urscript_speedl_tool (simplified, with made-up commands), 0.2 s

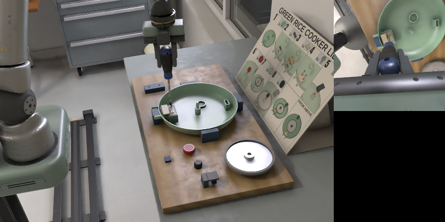R -40 557 975, 1 100 0, 100 -1 -4, 33. Camera 778, -4 60 80, 100 7 0

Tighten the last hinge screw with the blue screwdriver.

speedl(in_tool([0.001, 0.002, 0.000, 0.00, -0.04, 2.14]), a=5)
rq_move(253)
